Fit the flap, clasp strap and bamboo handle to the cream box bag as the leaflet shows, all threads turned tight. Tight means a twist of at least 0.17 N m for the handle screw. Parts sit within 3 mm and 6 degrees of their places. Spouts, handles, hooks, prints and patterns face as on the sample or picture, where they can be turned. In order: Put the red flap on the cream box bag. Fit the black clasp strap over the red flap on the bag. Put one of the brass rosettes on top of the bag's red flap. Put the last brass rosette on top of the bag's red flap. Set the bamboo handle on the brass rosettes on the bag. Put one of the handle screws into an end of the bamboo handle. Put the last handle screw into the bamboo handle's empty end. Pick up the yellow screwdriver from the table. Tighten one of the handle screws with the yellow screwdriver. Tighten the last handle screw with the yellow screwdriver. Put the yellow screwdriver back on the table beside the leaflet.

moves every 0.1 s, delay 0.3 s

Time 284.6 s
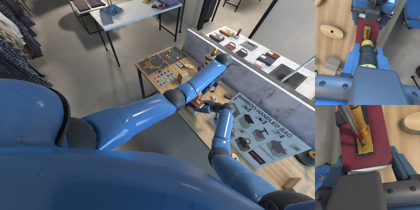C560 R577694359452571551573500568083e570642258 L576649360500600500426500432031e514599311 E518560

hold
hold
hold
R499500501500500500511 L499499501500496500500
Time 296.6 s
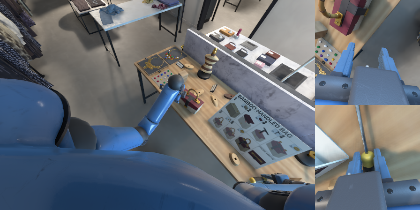C560 R664712237494598520511521403027e588643225 L534655351523594526455534417049e474643286 E518560

hold
hold
hold
R500502500500500501512
hold
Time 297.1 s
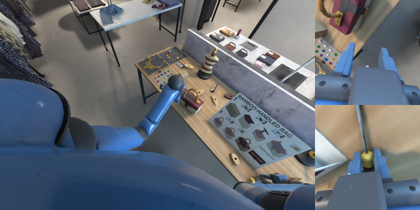C560 R664712237495598520511521403027e588643225 L534655351524594526455534417049e475643286 E518560

R501493498
R501482496499500499500
R498471495497500493500
R493466496494501488500
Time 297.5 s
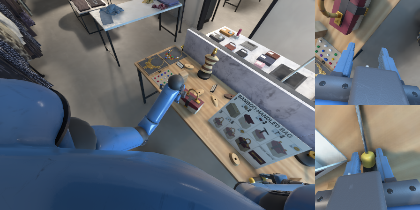C560 R664710237494598520511521403039e588643225 L534655351523594526455534417049e474643286 E518560

R488466498491501482500
R486469500490502478500
R488477500492502482500
R492485500495501488500
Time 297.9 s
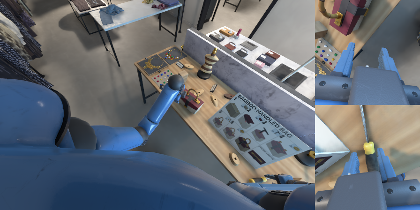C560 R662698235511599512513510401039e575647226 L534655351523594526455534417049e475643286 E518560

R497493500497500494500
R500498500499500498500
hold
hold
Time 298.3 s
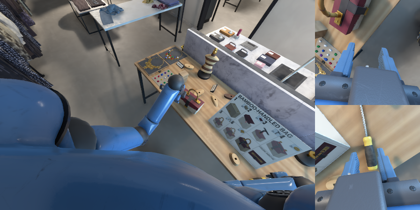C560 R658690235531595503512499401039e562649226 L534655351524594526455534417049e475643286 E518560

hold
hold
R500500500
R500501500
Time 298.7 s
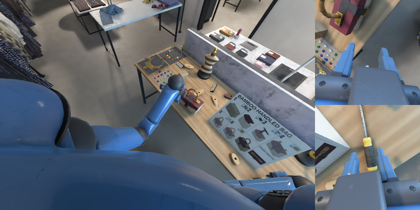C560 R658691235531595503512499401039e562649226 L534655351523594526455534417049e475643286 E518560

hold
hold
hold
hold
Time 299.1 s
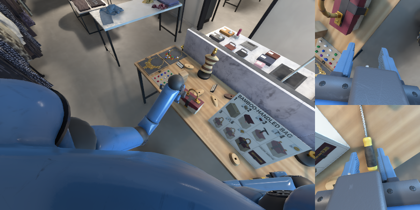C560 R658691235531595503512499401039e562649226 L534655351523594526455534417049e475643286 E518560

hold
hold
hold
hold
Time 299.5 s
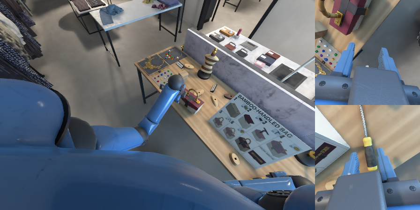C560 R658691235531595503512499401039e562649226 L534655351523594526455534417049e475643286 E518560

hold
hold
hold
hold
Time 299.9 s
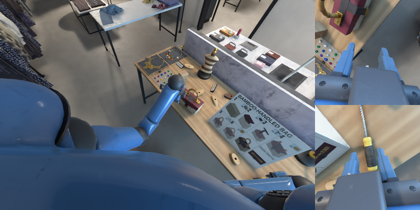C560 R658691235531595503512499401039e562649226 L534655351523594526455534417049e475643286 E518560

done
